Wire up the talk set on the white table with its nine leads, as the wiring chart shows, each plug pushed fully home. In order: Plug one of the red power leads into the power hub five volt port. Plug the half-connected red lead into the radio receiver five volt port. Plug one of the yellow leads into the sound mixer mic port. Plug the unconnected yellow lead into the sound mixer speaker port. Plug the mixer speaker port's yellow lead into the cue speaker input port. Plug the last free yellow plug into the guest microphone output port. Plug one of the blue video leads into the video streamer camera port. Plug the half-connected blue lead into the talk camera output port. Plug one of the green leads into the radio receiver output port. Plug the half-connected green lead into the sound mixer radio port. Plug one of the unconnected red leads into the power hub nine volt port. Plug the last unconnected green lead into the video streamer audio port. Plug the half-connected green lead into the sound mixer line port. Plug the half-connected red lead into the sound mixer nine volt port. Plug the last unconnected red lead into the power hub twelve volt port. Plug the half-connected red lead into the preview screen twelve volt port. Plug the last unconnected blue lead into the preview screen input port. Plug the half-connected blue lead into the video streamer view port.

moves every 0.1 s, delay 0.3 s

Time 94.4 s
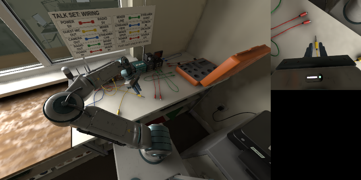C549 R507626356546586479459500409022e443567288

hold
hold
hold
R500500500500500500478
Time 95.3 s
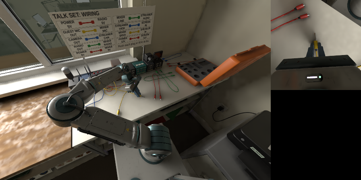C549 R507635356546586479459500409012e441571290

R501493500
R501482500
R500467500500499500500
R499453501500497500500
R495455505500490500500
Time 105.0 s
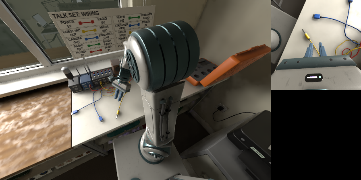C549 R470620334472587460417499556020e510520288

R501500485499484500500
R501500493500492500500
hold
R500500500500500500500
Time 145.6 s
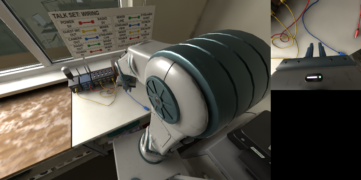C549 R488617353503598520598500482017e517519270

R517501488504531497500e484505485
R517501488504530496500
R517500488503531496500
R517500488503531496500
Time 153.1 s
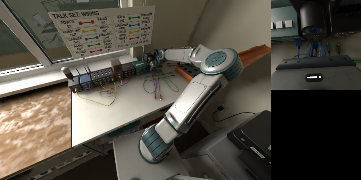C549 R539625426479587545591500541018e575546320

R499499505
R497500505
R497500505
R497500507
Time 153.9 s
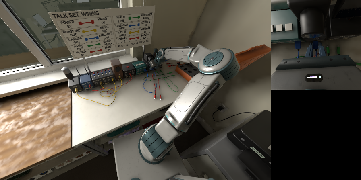C549 R538625429479587544591500542018e575548323

R499500504
R500501501501500500500
hold
hold
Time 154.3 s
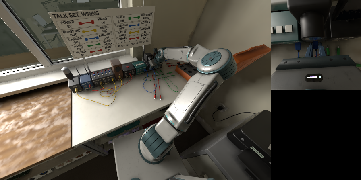C549 R538625430479587544591500542018e574548324

hold
hold
hold
R500500500
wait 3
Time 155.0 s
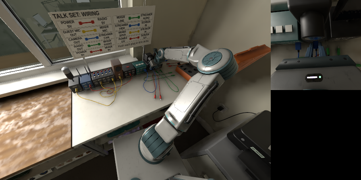C549 R538625430479587545591500542018e575548323

R500500500500500500508
hold
hold
hold
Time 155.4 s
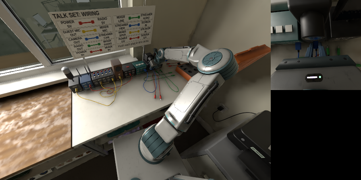C549 R538625429479587545591500542018e575548323

R501497499
R504487493501501500500
R510478484500503500500
R521476469497508499500
R531483459493513497500
R534494457491516497500
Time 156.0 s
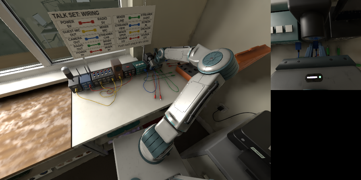C549 R538624428479587545591500542019e575547321

R534501457490517498500e488480470
R536502457490518499500e489484473
R536502457489518499500e488486475
R535502457489518499500e487487478
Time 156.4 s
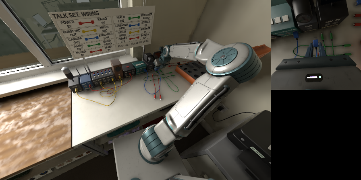C549 R549618415488590542596500527018e571537309

R536502457489518500500e488489479
R536502457490518501500e489491481
R535502457490518501500e491493483
R535502457490518501500
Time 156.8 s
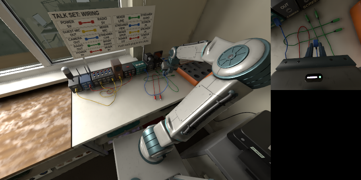C549 R563619397499595530600500502018e566531298

R533502460490517502500
R527502467492514503500
R519501477494510502500
R510500488
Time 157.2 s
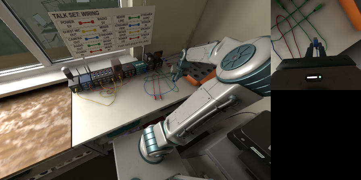C549 R578619380503599516597500477018e562527290

hold
hold
hold
R500512500
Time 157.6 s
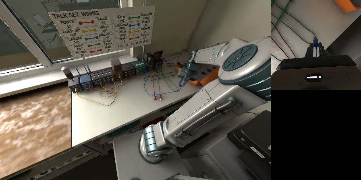C549 R586620369502600507593501462018e561527288

R500524501
R500530501499500500500e517509508
R499527501e516509508
R499523500
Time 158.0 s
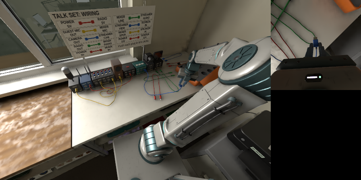C549 R586621370503600507593500462018e562527288

R499519500
R500511500
hold
R500501499500500500505
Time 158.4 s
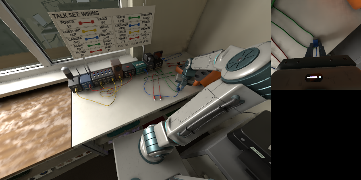C549 R586632370503600506593500462018e568530292

hold
hold
hold
hold
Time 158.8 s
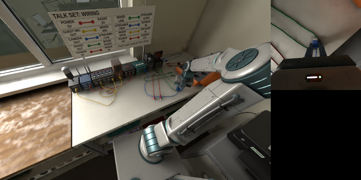C549 R586635370503600507593500462020e569531293

R500501500499500500490
hold
hold
hold
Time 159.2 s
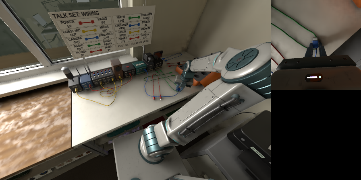C549 R586635370503600507593500462019e569531293

R500494500
R500482501
R498467507501500500500
R494456516502500499500
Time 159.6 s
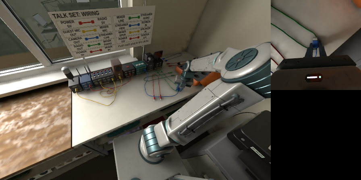C549 R586635370503600506593500462019e569531293

R491452524e489495501
R489452529502500499500e493498505
R491452530502500499500e495499508
R490452530503500499500e495499511
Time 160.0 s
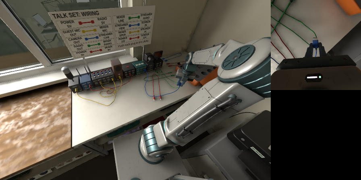C549 R584621374504600508593500462019e564528291

R489452529503500499500e496500511
R490451527504500499500e496501511
R491452525504500498500e496501510
R493454521505500498500e496500509
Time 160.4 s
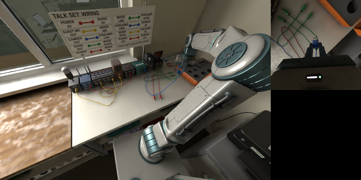C549 R580601386505599511593500462019e561528294

R494456519506500498500
R495457516506500498500
R495457515507500498500
R496457514507500497500
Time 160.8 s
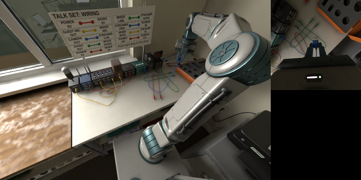C549 R576582395507598517593500462019e559528298

R496456512508500497500
R495456513508500497500e497501507
R496459511507500498500
R497466510506500498500
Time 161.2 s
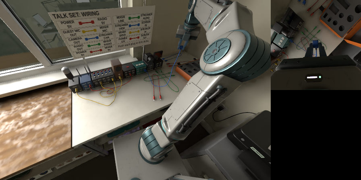C549 R574564401510596527593500463019e556527301

R498477507504500499500
R499489503
hold
hold
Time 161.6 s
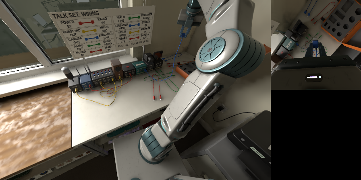C549 R573548405513593536593501463019e555528304

hold
hold
hold
R493507495499495500500
